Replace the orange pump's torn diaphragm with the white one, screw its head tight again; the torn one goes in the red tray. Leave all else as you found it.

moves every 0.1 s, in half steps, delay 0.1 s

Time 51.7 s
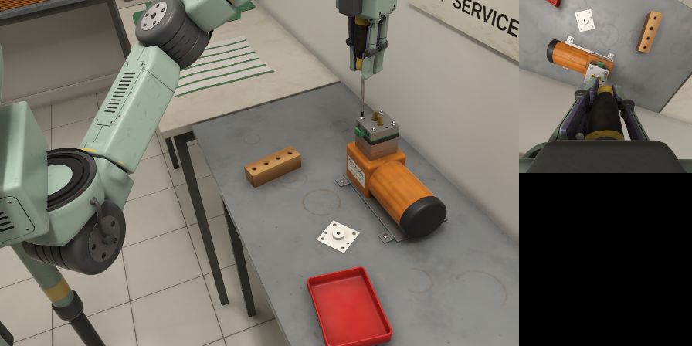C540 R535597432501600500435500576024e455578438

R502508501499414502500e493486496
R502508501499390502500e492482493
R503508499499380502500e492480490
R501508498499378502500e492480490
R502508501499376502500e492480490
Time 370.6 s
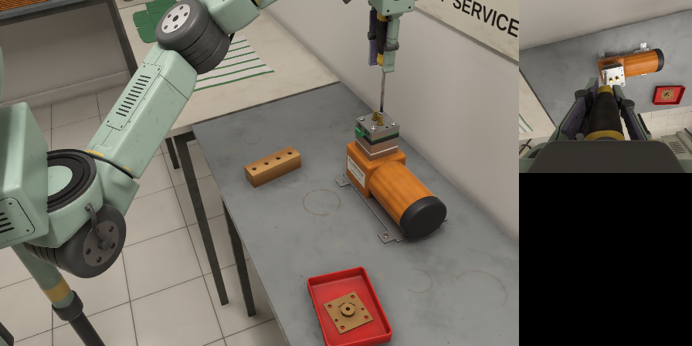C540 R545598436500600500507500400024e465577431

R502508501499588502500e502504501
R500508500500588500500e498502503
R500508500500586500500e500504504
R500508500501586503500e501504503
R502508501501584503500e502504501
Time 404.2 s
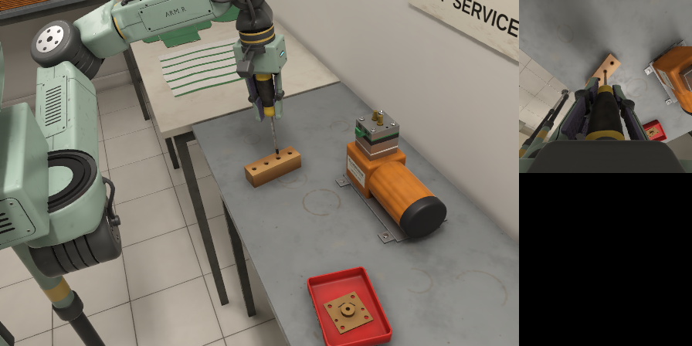C540 R492626447505600497593494464024e401587448

R500510500500502500500
R500510500
R500510500
R500510500
R500510500
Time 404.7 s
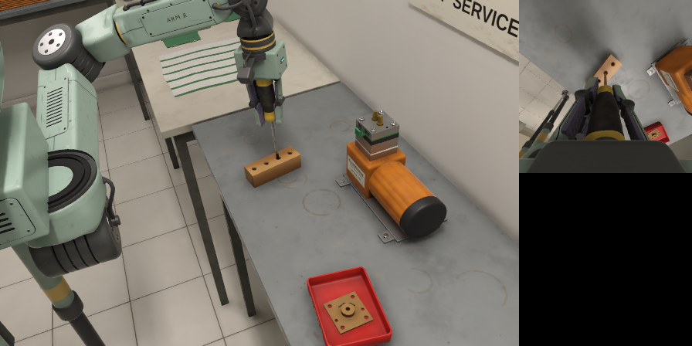C540 R492629447505600497593494463024e401588449

R500512500
R503512499
R501512498
R500512500
R500512500
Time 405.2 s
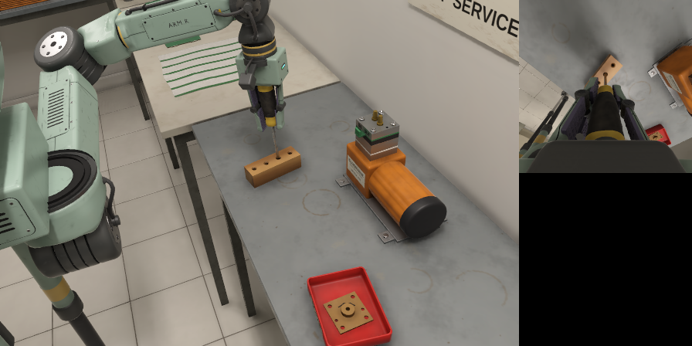C540 R492632447505600497593494463024e401590450

R500510500
R500510500
R500510500e501496498
R500510500
R500510500
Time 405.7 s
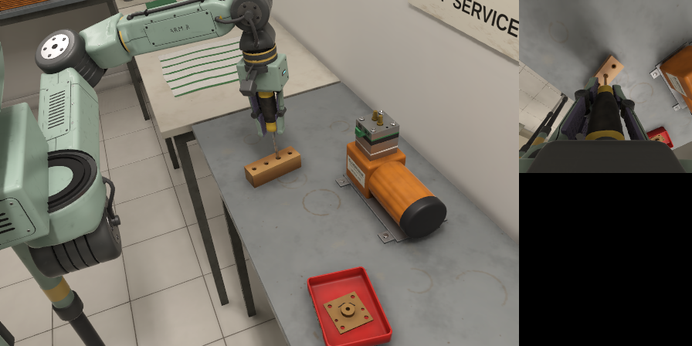C540 R492636447505600497593494463024e400591450

R500500500
hold
hold
hold
hold
hold
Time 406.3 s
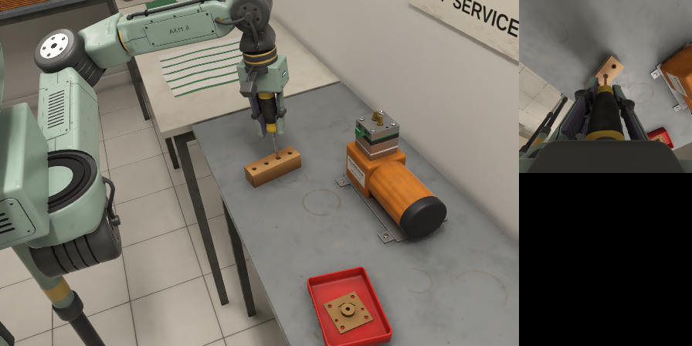C540 R492636447505600497593494463024e400591450

R500500500499500502510
R500500500499500502504
R502500501500500500508
hold
R500500500500500500540
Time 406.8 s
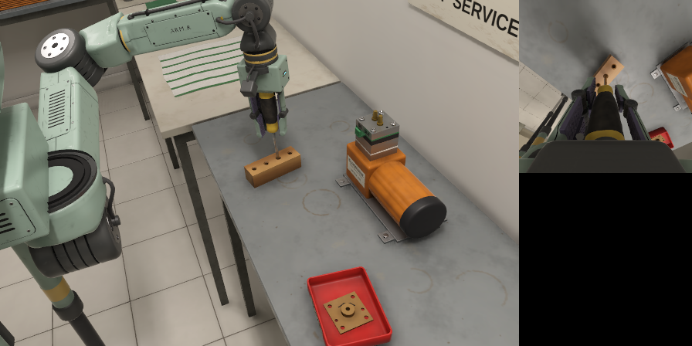C540 R492636447505600497593494463034e400591450

R498496499495494501500
R498488499488486504500
R499480502474476508500
R497472501460464511500
R497468501452456510500
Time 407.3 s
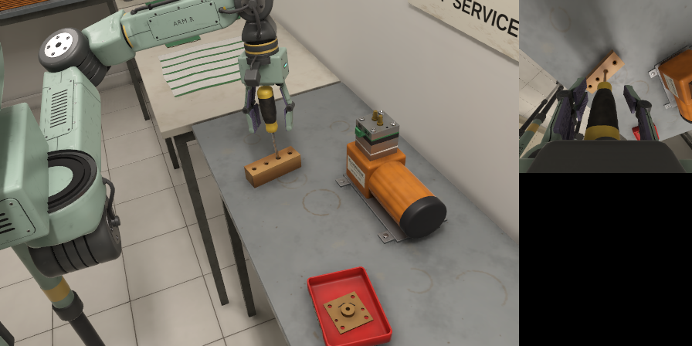C540 R492633447502599484597494476066e402591450

R497466501447452505500e500514504
R499470502446452500500
R498474503448452497500
R498480503449452492500
R498484503450452486500
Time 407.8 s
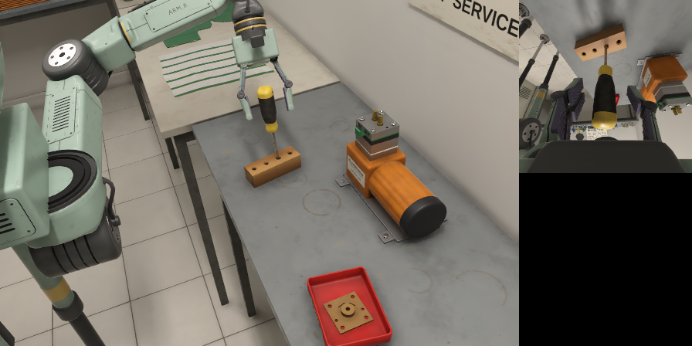C540 R491625448516581444597496522072e401597452

R495488504450452482500
R495492504452452478500e427606489
R496496502457452474500
R495500504459450471500e429658464
R493500503461452467500e438666448
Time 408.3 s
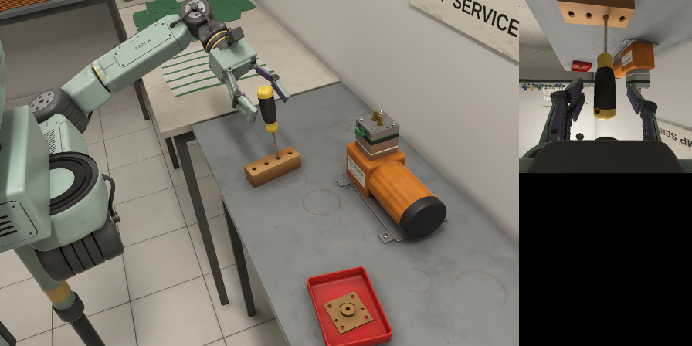C540 R490622449558545432577497564072e382620449

R495502501465452465500
R496502500471454466500
R494502499476458467500
R496502500483468471500
R496500500489478479500
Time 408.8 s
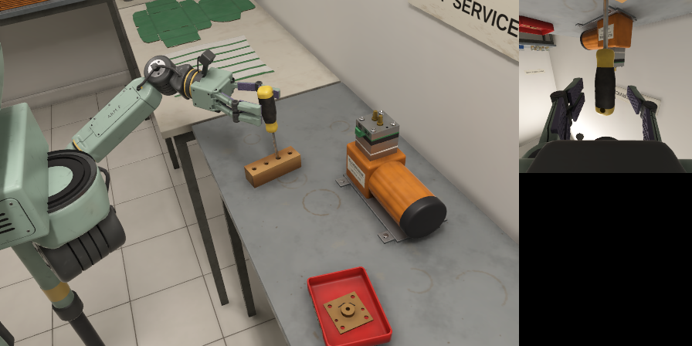C540 R489623449590506456544500590072e367655432

R498500499495488490500
hold
hold
hold
hold
R505502499502500501484
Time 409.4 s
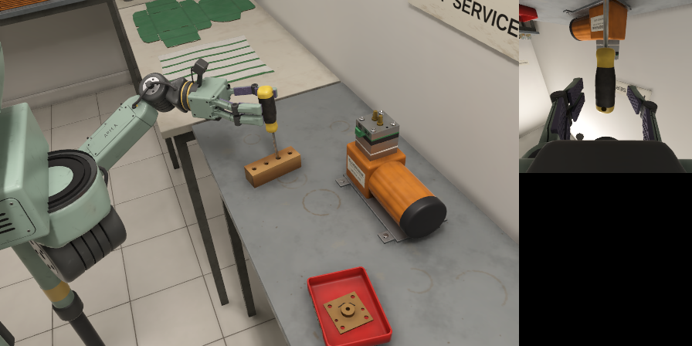C540 R489623449593498463537501593072e365664425

R508502498502502504460
R507500497501502503460
R503500499500500500460
R500500500500500500460
R500500500500500500460
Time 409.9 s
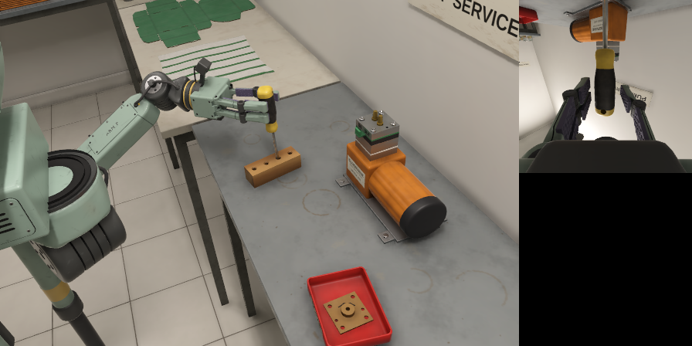C540 R490623449593499463537500593045e366663426

R500500500500500500460
hold
hold
hold
hold
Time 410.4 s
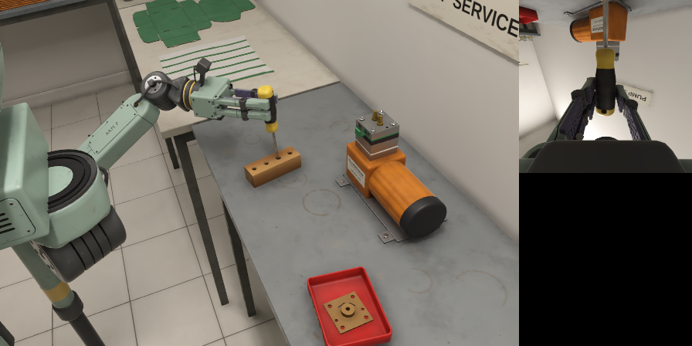C540 R490623449593499463537500593032e366663426

hold
hold
R507492497502500504500
R512484496504500509500
R510466495504500509500
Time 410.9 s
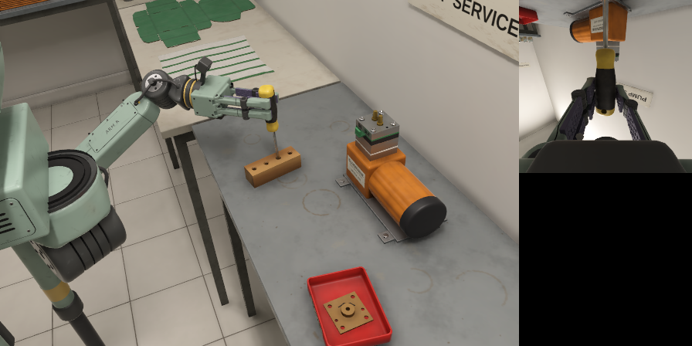C540 R491622448593502463537500593032e366662426

R507452497504500505500e494448525
R505448499506500501500
R506456501512500500500
R509472508532502498500
R512488514553506495500
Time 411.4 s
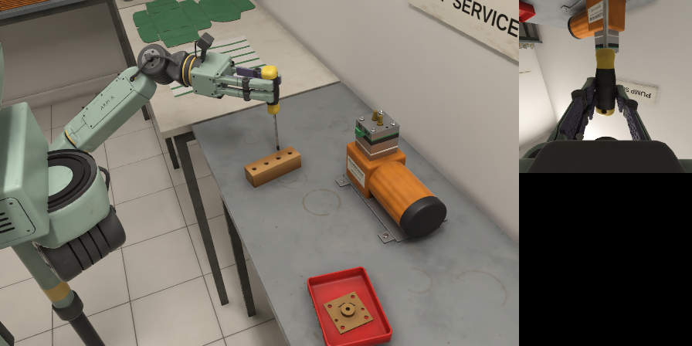C540 R493611448592509463538493592032e365650433

R512502519565510493500
R513510522572512493500e525482525
R513514522571514494500e523480523
R513516522574518494500e526482523
R511520521571520494500
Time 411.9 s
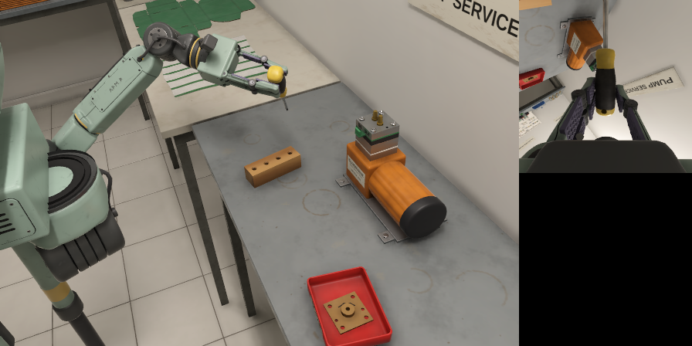C540 R496612453589526464545439566032e372645440

R511520521570522493500
R513520522569526495500
R512522523571530494500e531480521
R512522523570532496500
R511522521568532497500
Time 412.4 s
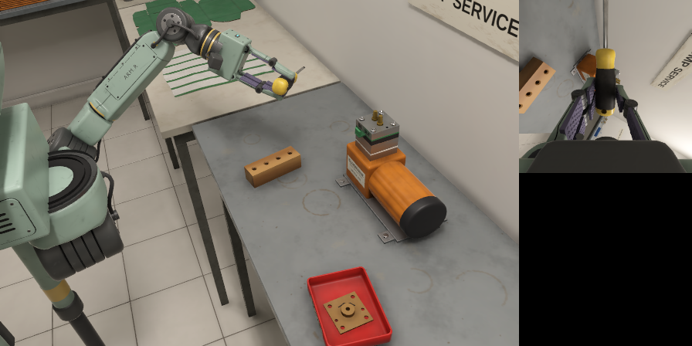C540 R499618459583545466549413504032e380642445

R513522522566536496500
R512520523563538496500e530480516
R512520523564542499500e530476516
R512520523564544499500e528474515
R512522523560546497500
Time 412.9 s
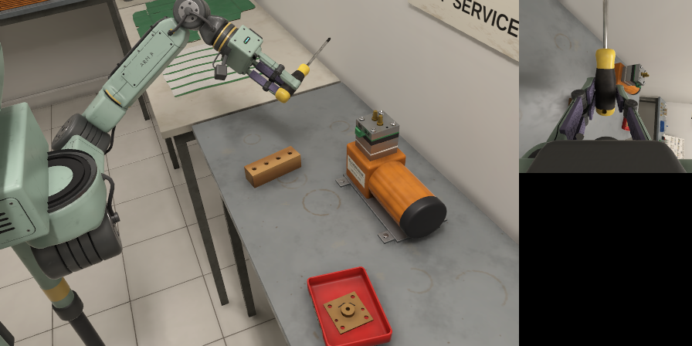C540 R502624465573562470535429439032e389637450

R510522525559548499500
R510520525557550499500
R510520525556552501500e530474512
R510520525553554502500e529470510
R510520525552556503500
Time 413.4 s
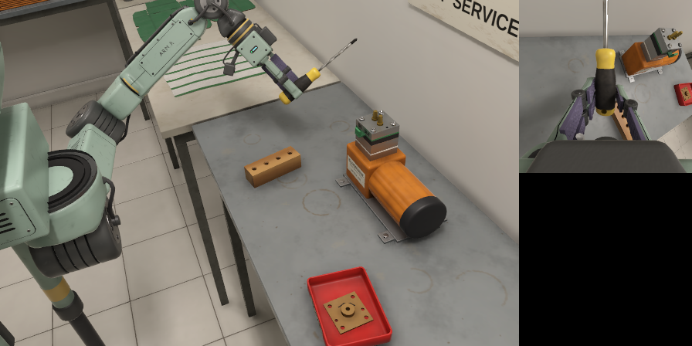C540 R505630472560576475497471404032e398632453

R510518525550558502500
R510520525547560503500
R510520525544560505500
R512520526542562504500e538474507
R512518526541564506500e536468506
